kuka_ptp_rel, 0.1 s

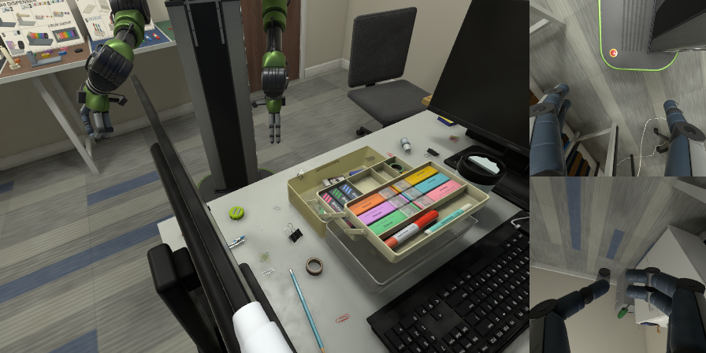R joints -5 -25 111 -50 -104 -39, 304 -343 902, 27 -38 -88, 67 73 -11, 19, tips 0 -19 129, 12 18 130, -12 18 130. L joints -8 -35 91 4 -93 3, 98 207 733, 5 -2 -100, -100 6 -5, 126, tips 0 75 145, 12 -74 147, -12 -74 147. Torso joints 768. Base. Camera 1010 144 1328, -74 1 -68, 7 100 -6

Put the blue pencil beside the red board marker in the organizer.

R: PTP_REL {A1 0.11, A2 0.00, A3 -0.01, A4 0.00, A5 0.10, A6 -0.06}
R: GRIP(19.7)
L: PTP_REL {A1 -0.24, A2 0.00, A3 0.02, A4 0.12, A5 -0.01, A6 0.21}
SET_base({forward 15.7, left 19.9, turn_left 3.35})
